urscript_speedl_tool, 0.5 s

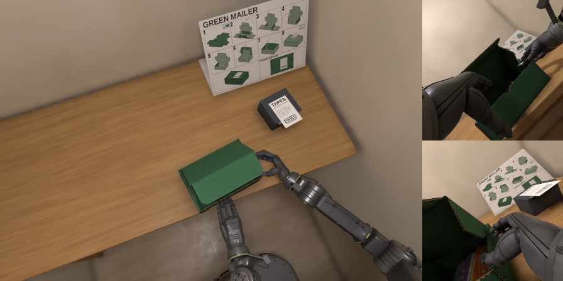R 151 902 236, -97 22 7, 6 -2 100, 45, tips 13 11 105, 17 68 105, 3 68 105, -10 68 102, -23 69 92. L 58 887 68, -16 81 57, 15 59 -79, 81, tips 13 11 103, 18 -89 104, 3 -90 105, -11 -90 102, -23 -88 86. Base. Camera 1788, 0 94 34, 100 0 0

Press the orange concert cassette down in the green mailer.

speedl(in_tool([0.000, 0.000, -0.001, 0.00, 0.00, 0.00]), a=5) # right
rq_move(116) # right
set_thumb([-0.001, 0.002, -0.001]) # right
set_index([0.000, 0.000, 0.000]) # right
set_middle([0.000, 0.000, 0.000]) # right
set_ring([0.000, 0.000, 0.000]) # right
set_little([0.000, 0.000, 0.000]) # right
speedl(in_tool([0.090, -0.073, 0.135, -0.42, -0.01, 0.03]), a=5) # left
rq_move(0) # left
set_thumb([0.000, 0.000, 0.000]) # left
set_index([0.000, 0.000, 0.000]) # left
set_middle([0.000, 0.000, 0.000]) # left
set_ring([0.000, 0.000, 0.000]) # left
set_little([0.000, 0.000, 0.000]) # left
set_base([0.000, 0.000, 0.000])
